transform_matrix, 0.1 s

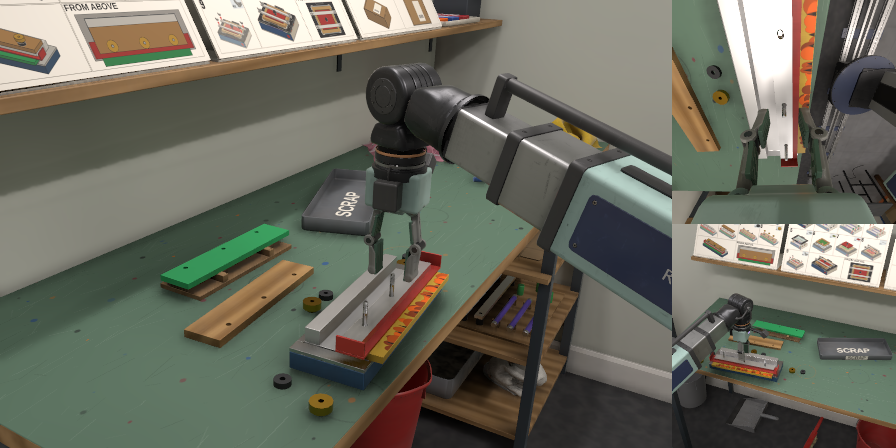R 574 -174 100, 0 0 -100, -100 -8 0, 38. Base. Camera 235 565 469, 47 -81 -36, -86 -51 3
matrix: 0.081 -0.997 -0.003 0.574 -0.997 -0.081 -0.003 -0.174 0.003 0.004 -1.000 0.100; gripper: 0.038
base: 0.000 0.000 0.000

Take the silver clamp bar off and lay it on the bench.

matrix: 0.081 -0.997 -0.002 0.574 -0.997 -0.081 -0.003 -0.174 0.003 0.002 -1.000 0.070
